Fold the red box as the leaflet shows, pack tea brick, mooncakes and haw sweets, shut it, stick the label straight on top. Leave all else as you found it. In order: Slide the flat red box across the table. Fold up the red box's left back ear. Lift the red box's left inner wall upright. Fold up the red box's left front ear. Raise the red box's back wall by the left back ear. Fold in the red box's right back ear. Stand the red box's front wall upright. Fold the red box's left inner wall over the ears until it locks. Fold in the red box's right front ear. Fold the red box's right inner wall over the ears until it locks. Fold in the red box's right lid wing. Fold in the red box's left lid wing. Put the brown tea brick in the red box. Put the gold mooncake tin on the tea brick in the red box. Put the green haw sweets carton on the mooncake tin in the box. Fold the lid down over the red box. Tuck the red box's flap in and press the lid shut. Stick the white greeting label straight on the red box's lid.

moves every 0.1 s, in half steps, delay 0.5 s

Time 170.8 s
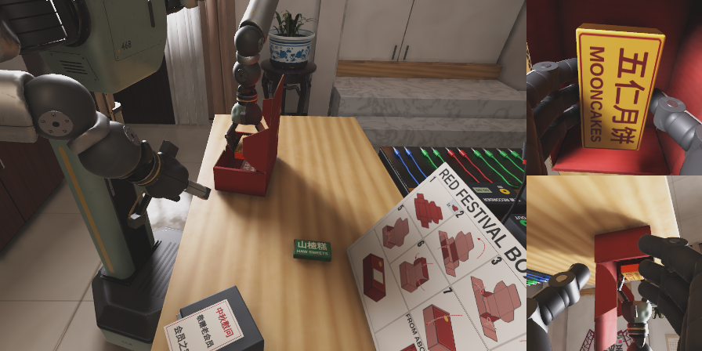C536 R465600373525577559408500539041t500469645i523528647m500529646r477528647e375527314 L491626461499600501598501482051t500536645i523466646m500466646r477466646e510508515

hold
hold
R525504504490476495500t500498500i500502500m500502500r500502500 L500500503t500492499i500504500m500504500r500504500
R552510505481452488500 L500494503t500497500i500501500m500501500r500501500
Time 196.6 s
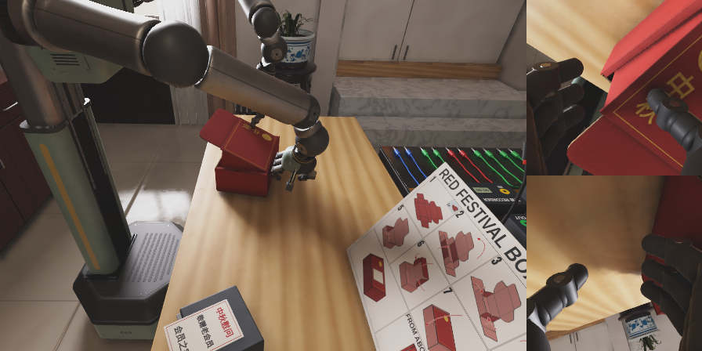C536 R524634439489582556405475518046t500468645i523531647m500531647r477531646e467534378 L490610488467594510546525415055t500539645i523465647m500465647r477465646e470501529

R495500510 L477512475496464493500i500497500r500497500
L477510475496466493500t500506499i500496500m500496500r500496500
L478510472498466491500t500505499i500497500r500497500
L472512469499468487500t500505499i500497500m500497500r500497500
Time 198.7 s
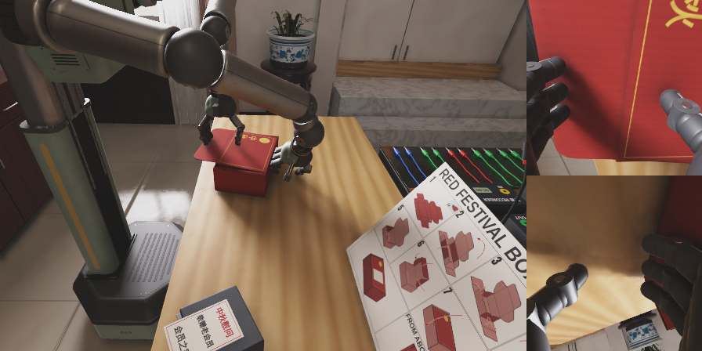C536 R523639453487584553405474518046t500468645i523531647m500531647r477531646e470538388 L471618463500600500598500481079t500549645i523452647m500453647r477453646e472512528

R494498500 L496506498497500487500r500498500
L494508500497500484500t500504500i500495500m500494500r500495500
L496508501497498484500t500501500i500499500m500497500r500499500
Ri500502500 L497508500498500486500t500504500i500496500m500494500r500496500
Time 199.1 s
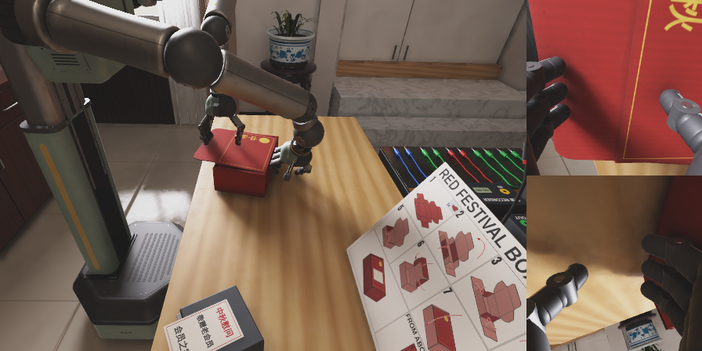C536 R523639453487584553405474518046t500468645i523531647m500531647r477531646e470537387 L471619464500600500598500481079t500549645i523452647m500452647r477453646e473512529

L499508501497500484500t500501500i500499500m500498500r500499500
L499508501497500484500t500505500i500496500m500495500r500496500
L499508501497500484500t500502500i500499500m500498500r500499500e499500490
L499510501498500483500t500505500i500496500m500495499r500495500
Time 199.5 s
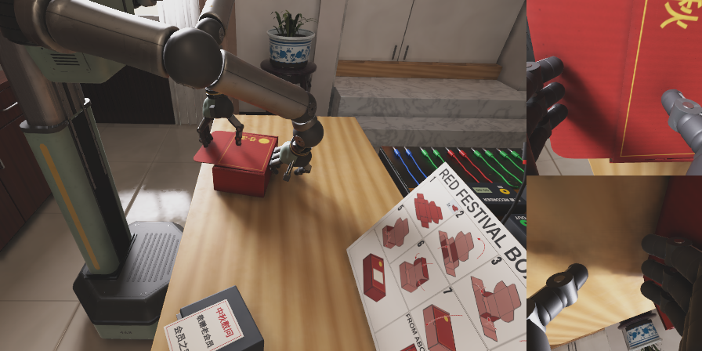C536 R523639453487584553405474518046t500468645i523531647m500531647r477531646e470537387 L471620464509600498598491481085t500552645i523449647m500449647r477449647e473513528

L500512500497500481500t500501500i500498500m500498499r500497500
L501512501496500480500t500504500i500494500m500497500r500494500
L503512500496500480500t500501500i500497500m500501500r500496500
L503512500496500480500t500504500i500494500m500499501r500493500
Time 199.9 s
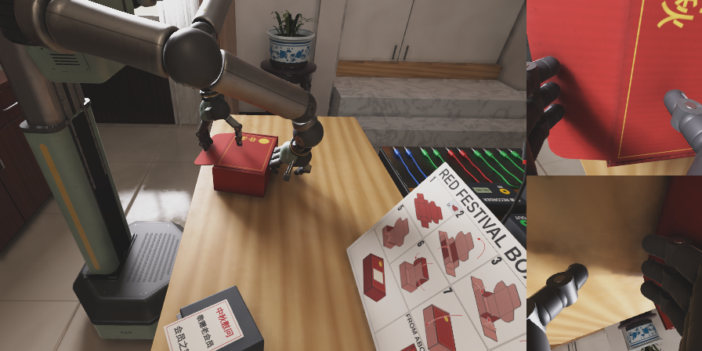C536 R523639453487584553405474518046t500468645i523531647m500531647r477531646e470537387 L472622464520598496596480482091t500554645i523447647m500445647r477447647e473513527

L503512500496500480500t500502500i500497500m500501500r500498500
L503514500496500477500t500505500i500494500m500497500r500497500
L503518500496500477500t500502500i500497500m500499500r500501500
L501528501497500479500t500505500i500494500m500495501r500498500
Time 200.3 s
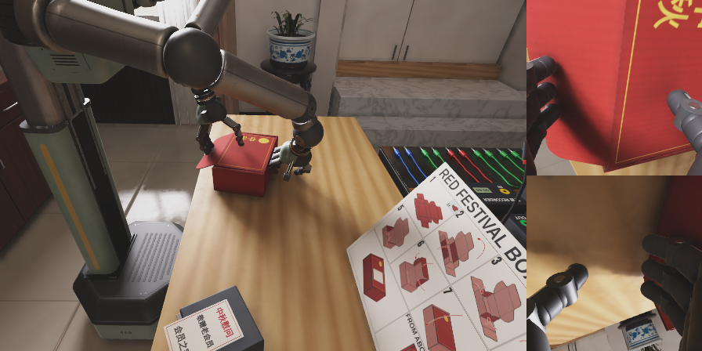C536 R523639453487584553405474518046t500468645i523532646m500531647r477531646e470538387 L472624463532594494593467482097t500557645i523444646m500442646r477443646e472514523

Ri500501501 L504532502497500479500t500507500i500492500m500492501r500494500
L508522501497500484500t500510500i500489499m500489500r500490500
L517504501499498490500i500491499m500491500r500490500
L527482497i500499500m500495500
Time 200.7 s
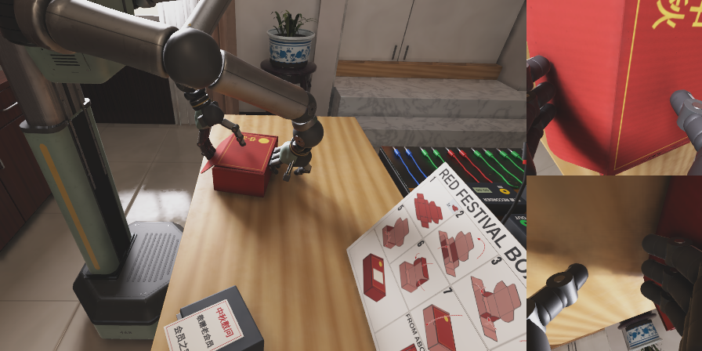C536 R523639453487584553405474518046t500468645i523532646m500531647r477531646e470538387 L473626463545589491587454483101t500560645i523439647m500441646r477439647e472516518

Ri500502500 L536464495500500500500i500503501e503464524
L541448495502500509500i500506502m500503502r500503502
L541440495503500519500i500507502m500505502r500505502
L540440494504498526500i500507502m500507502r500506502
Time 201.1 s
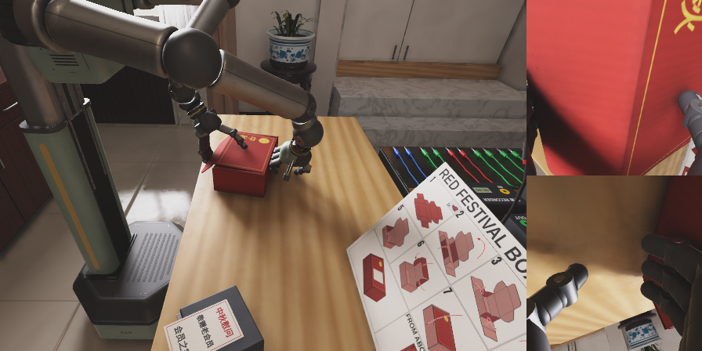C536 R523639453487584553405474518046t500468645i523531647m500531647r477531646e470538387 L475631463555583489582444484121t500568645i523428646m500429646r477429646e471521512

Ri500504499 L542448493504500529500i500507501m500507501r500507502
L553468490503500521500m500506501r500506502
L560488489502500511500i500504501m500505501r500506502
Ri500505500 L540496494500500506500r500505501
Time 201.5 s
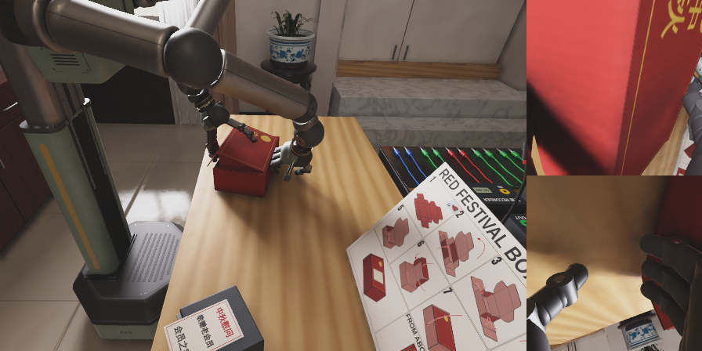C536 R523639452487584553405474518046t500468645i523530647m500531647r477531646e470537387 L482623462551585491584448484126t500571645i523427646m500424646r477425645e471515516

L514496498
Li500501501m500502500
L499498501
Li500499500m500501500
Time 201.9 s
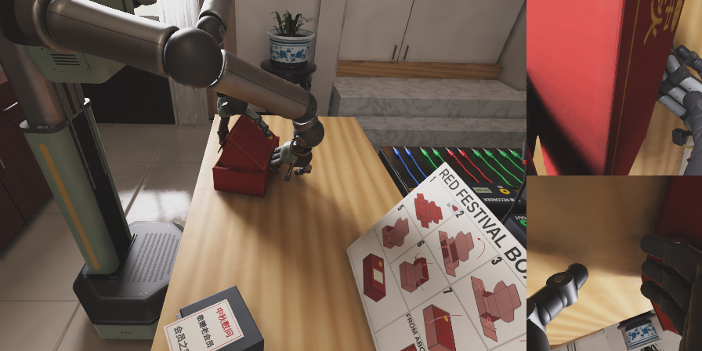C536 R523639453487584553405474518046t500468645i523530646m500531647r477531646e470537387 L491614460535593494592464483122t500571645i523433646m500431647r477430647e472508526

L494498502
L461492508499500496500m500499500r500501500
L430484514499500493500i500499500e495482491
Ri500504501 L421466516m500499500
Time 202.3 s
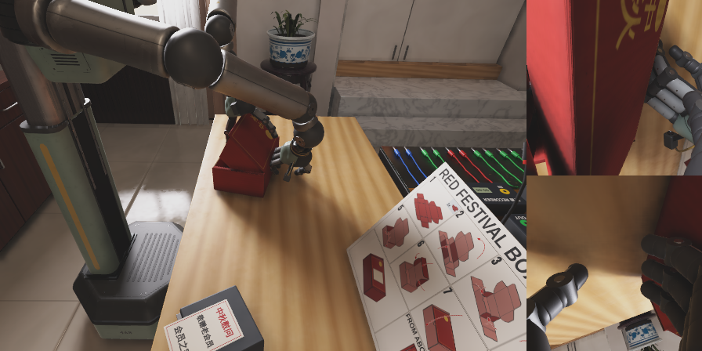C536 R523639453487584553405474518046t500468645i523531646m500531647r477531646e470537387 L495614459533594493592466483120t500571645i523433647m500433647r477432647e472508527

L431452513t500498500i500500499m500501500
L447450510501500501500t500497500i500501500
Ri500502500 L465460509502500506500t500490502i500504501m500505501r500504501
Ri500501500 L477466507501498507500t500498500i500502500m500502500r500502500
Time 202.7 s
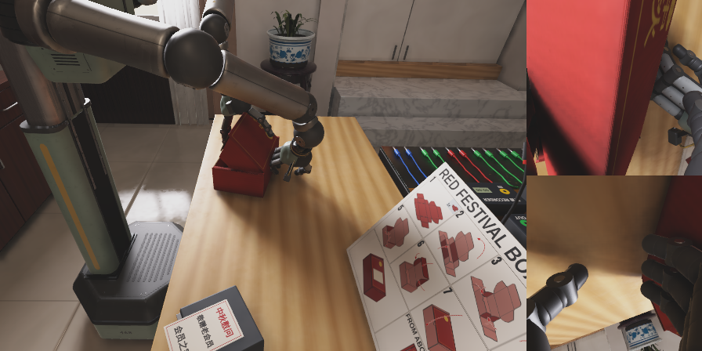C536 R523639453487584553405474518046t500468645i523532646m500531647r477531646e470537387 L490613460535593493592464483120t500571645i523433647m500433647r477433647e472508527

L484466503501500507500t500497499i500504499m500504499r500504499
Ri500499500 L491470502i500503499m500503499r500503499
L496470501501500504500t500498499i500504499m500504499r500503499
Ri500499500 L497472503502500506500t500498500i500505500m500504500r500504500
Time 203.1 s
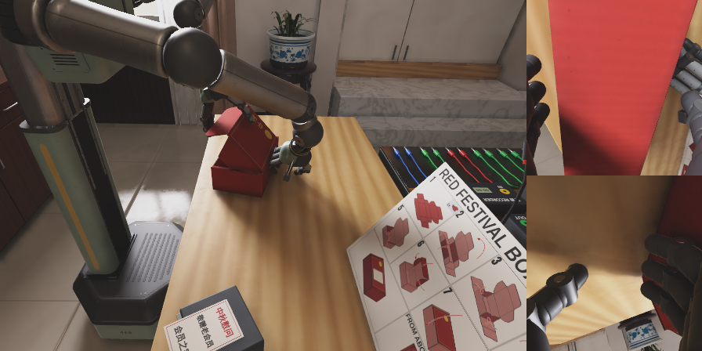C536 R523639453487584553405474518046t500468645i523534647m500531647r477531646e470537387 L477604463536593493591463482117t500568645i523433647m500433647r477433647e470500526

Ri500498500 L499472501501500507500t500497500i500505500m500505500r500505500
L500474500t500497500i500505500m500505500r500505500
L501478501501500504500t500496500i500505500m500505500r500505500
L508488501t500497500i500505500m500505500r500505500
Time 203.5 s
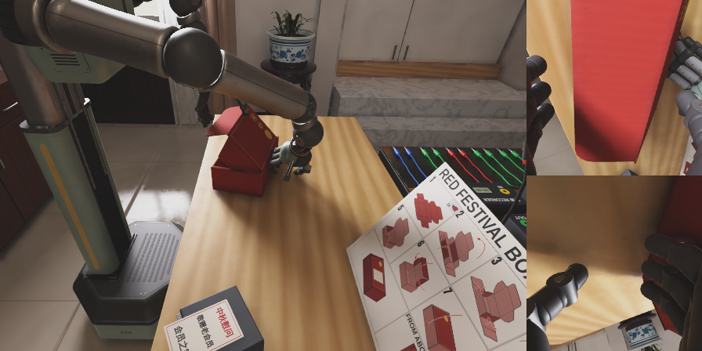C536 R523639453487584553405474518046t500468645i523534647m500531647r477531646e470538387 L474597463532595494593468482108t500564645i523438647m500438646r477438647e468495529

L514498498t500495500i500505500m500505500r500505500
L517504498500500503500i500504500m500504500r500505500
L514508498t500496499i500505500m500504500r500505500
L508524501t500496499i500503500r500503500
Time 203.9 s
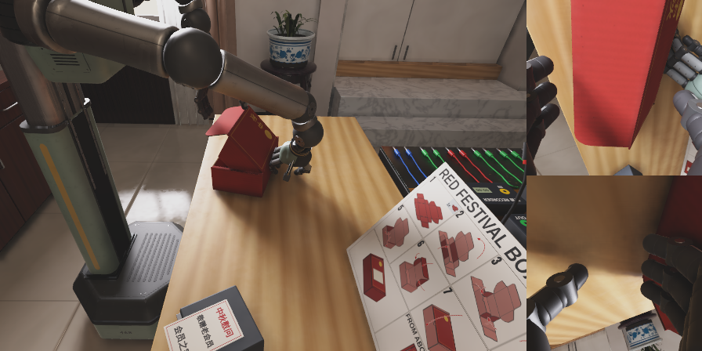C536 R523639453487584553405474518046t500468645i523532647m500531647r477531646e470538387 L474592463528596494594471482100t500561645i523443646m500443646r477443646e467492531

L503544500500500497500t500496500i500503500m500503500r500503500e509524489
L500556500t500496500e511532485
L503562500t500495500e513540488
L517558498t500496500i500503500m500503500r500503500
